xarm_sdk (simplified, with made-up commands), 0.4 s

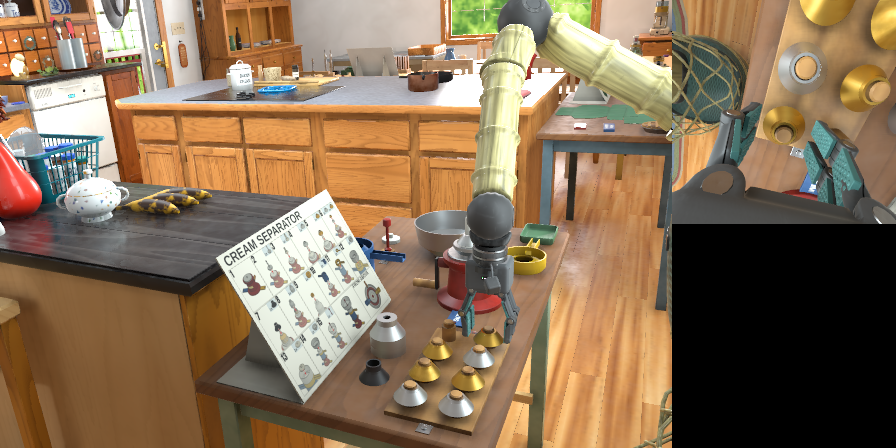R 490 146 52, 0 0 -100, 100 4 0, 66. Base. Camera 206 1205 668, 47 -82 -34, -88 -48 -7
arm.set_servo_cartesian([489.8, 146.3, 51.7, 180.0, 0.2, 92.2])
arm.set_gripper_position(504)
base.move(0.0, 0.0, 0.0)

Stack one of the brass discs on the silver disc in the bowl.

arm.set_servo_cartesian([489.6, 146.1, 36.5, 179.5, 0.5, 92.2])
